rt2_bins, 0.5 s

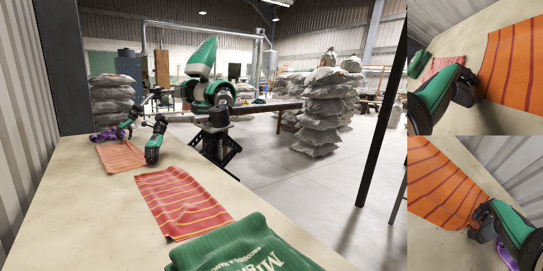R 583 -124 856, 1 0 -100, 99 12 1, 33, tips 15 24 124, 21 71 125, 4 72 125, -12 73 121, -27 75 109. L 514 262 840, 2 2 -100, -70 -71 -3, 29, tips 15 -25 124, 21 -69 126, 4 -69 125, -13 -70 122, -28 -72 109. Base. Camera 755 1227 1268, -47 -83 -29, -87 49 1

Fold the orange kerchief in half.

0 128 128 119 128 128 128 160 128 128 128 128 128 128 128 128 128 128 128 128 128 128 128 128 128 122 128 128 128 176 128 128 128 128 128 128 128 128 128 128 128 128 128 128 128 128 128 128
